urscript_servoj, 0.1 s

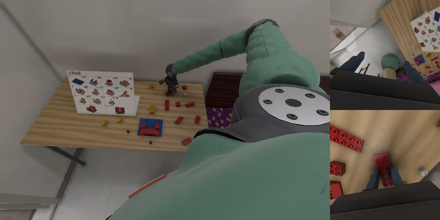R joints 74 66 -113 92 80 -52 -58, 669 -559 740, 0 0 -100, 100 -2 0, 31. L joints 109 57 -95 107 103 -98 50, 733 322 1315, 0 0 -100, 0 -100 0, 110. Torso joints 802. Head -39 54. Camera 120 -48 1550, 44 -37 -82, -63 -78 0
servoj([1.2843, 1.1532, -1.9795, 1.5976, 1.4011, -0.9015, -1.0191]) # right
rq_move(184) # right
servoj([1.8994, 1.0019, -1.6498, 1.8672, 1.7928, -1.7048, 0.8733]) # left
rq_move(0) # left
set_torso([0.802])
set_head([-0.6827, 0.9493])

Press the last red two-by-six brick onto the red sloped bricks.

servoj([1.2942, 1.1694, -1.9706, 1.6787, 1.3550, -0.9315, -0.8831]) # right
rq_move(254) # right
set_head([-0.6812, 0.9491])
